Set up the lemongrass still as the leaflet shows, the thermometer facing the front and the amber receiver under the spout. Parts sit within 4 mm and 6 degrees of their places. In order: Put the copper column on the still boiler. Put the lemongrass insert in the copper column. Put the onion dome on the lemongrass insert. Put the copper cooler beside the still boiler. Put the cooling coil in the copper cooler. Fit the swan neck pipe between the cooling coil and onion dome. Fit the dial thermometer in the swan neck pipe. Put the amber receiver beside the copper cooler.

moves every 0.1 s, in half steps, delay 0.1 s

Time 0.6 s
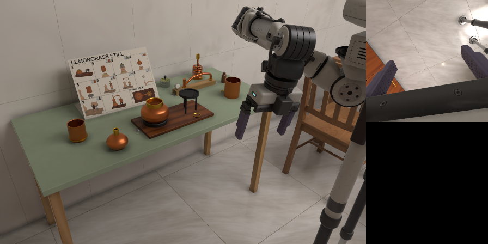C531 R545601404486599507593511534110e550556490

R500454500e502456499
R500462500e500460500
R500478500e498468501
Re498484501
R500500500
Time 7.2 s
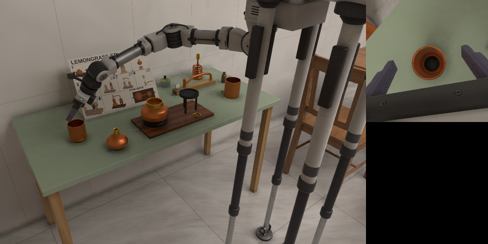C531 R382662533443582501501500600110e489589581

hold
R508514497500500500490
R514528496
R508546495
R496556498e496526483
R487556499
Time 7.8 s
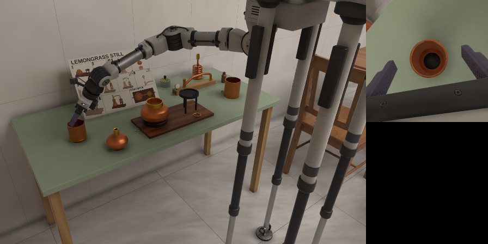C531 R384669532443582501501500600103e489592581

R486550500
R487546502
R487544502
R488540500
R490532499
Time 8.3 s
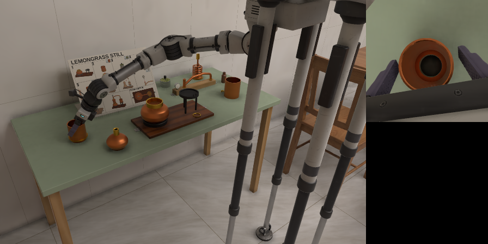C531 R380682532443582501501500600100e488601574

R493518500
R497506499
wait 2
R501500502500500500460
R500500500500500500460
R500500500500500500460
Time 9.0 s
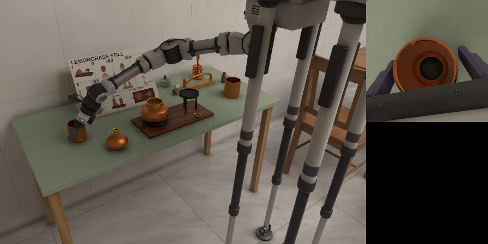C531 R379685532443582501501500600100e487604571

hold
R500500500500500500460
R500500500500500500460
R500500500500500500490
R500500500500500500490
R503488501500500500490
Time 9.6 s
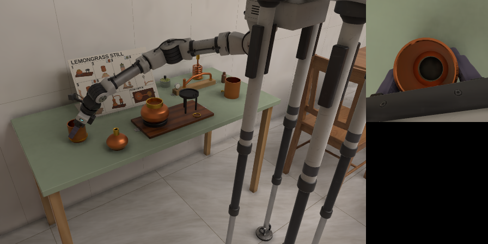C531 R379685532443582501501499600073e487604571

R507466500
R524442504e507456543
R549428506e513440563
R573428510500502500500
R586432511
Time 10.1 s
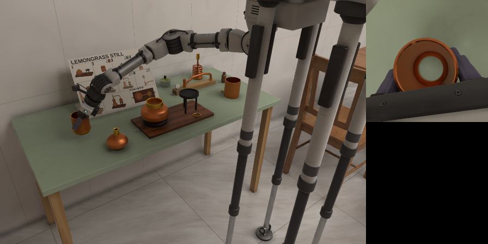C531 R386673533442582501501499600073e489596580

R593438511499502498500
R598444510501504497500
R602450510e544452560
R603454511500502500500e544454557
R606460512500502500500e547462553
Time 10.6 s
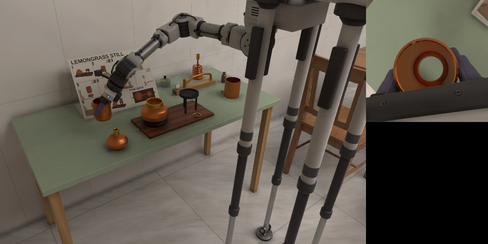C531 R412659536443582502503500600073e499582599

R606462509e550462551
R611474509500502500500
R610476512502504499500
R608476511
R605478508500502500500
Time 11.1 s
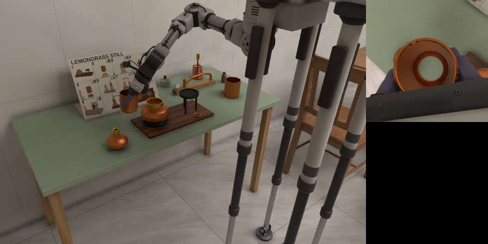C531 R440650539443582504506499600073e513574612

R591484505500502500500
R572488503
R544492502
R520496501
hold
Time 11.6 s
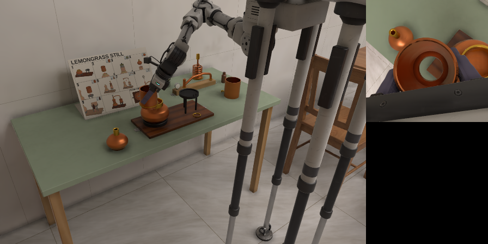C531 R459646540442582504507499600073e522571619

hold
R503500522
R506500549
R509502573e572482537
R511504583e581480536
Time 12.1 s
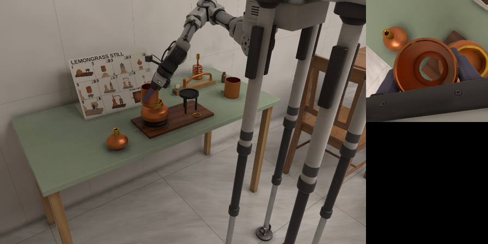C531 R460647547443582504507500600073e527570621

R511508583500502500500
R509514576
R506520553
R504520531
R503518512
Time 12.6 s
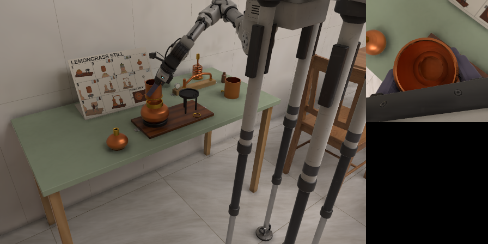C531 R462651565443582505508500600073e545567629

R499516503
R500516500
R500516500
R500518500
R502520499
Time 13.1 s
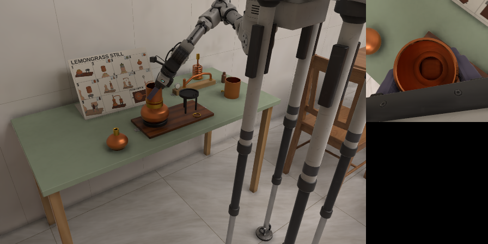C531 R462655566443582505508500600073e546571630

R502512499
hold
R500502500
hold
R500504500499500498522
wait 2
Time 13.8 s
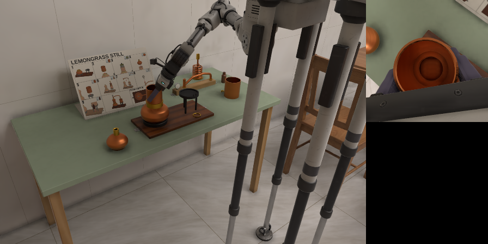C531 R462657566443582505508500600073e545573630

hold
hold
hold
R502494499
R507476500
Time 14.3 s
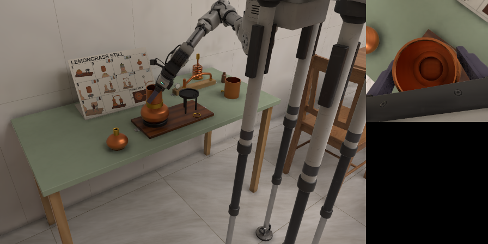C531 R462658566443582504508500600095e545573630

R514454500
R519440500
R520434501500502500500
R516440525499508498500
R511448553498512497500e560468501
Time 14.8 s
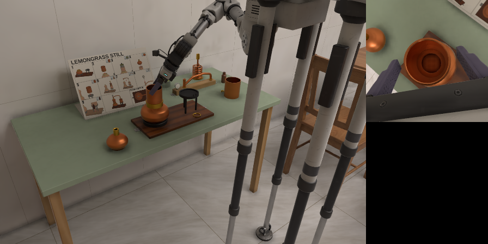C531 R466646566443582505508500600095e550563630

R509458583497516495500e579492508
R509466602496520493500e582488504
R507478610497522492500
R508486612498522494500
R510496613497520495500e558526505
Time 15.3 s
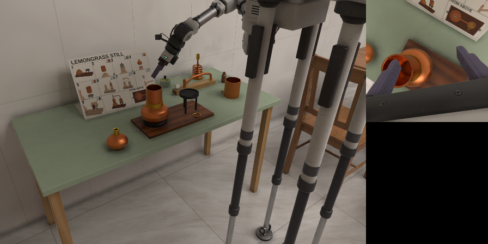C531 R469635588449585511524502597095e569557630

R512504614496520493500e554542510
R516514612496522493500e541528504
R516520609498522494500e529510500
R516528609498522494500e520514501
R518534608498522494500e514520503
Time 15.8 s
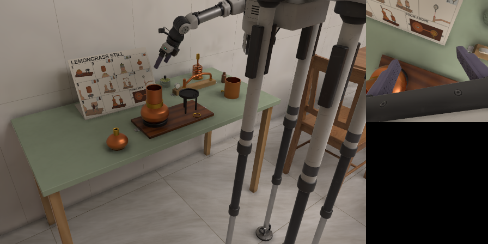C531 R472637617456588518542503590095e582562631

R518540605497520492500e509520503
R517544603496520493500e501524504
R515550600497522495500e494528506
R513556597498522494500
R507558595498522494500
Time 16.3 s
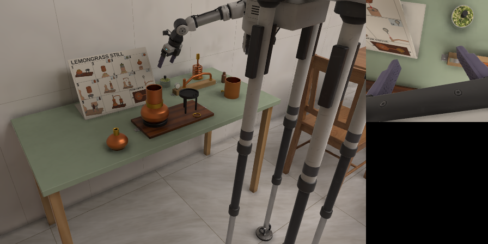C531 R476648645466591522559503580095e583568632

R504560593498522494500
R497558590498520494500
R491552582498518494500
R488540565499516496500e456528502
R488528548499512496500e458518501
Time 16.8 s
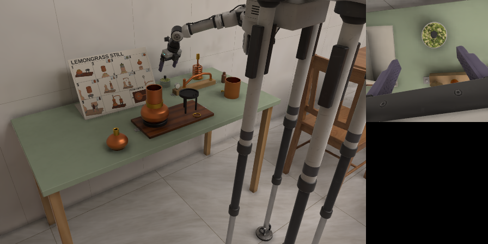C531 R477664669476594525573501568095e574580634

R491512527
hold
hold
hold
R497518502500500500460
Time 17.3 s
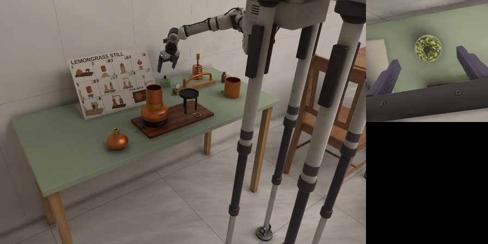C531 R475667676479594526577499564095e569583634

R493538504500500500460
R493550507501500502460
R495550508
R496544505500500500460
R495532503500500500463e489516498
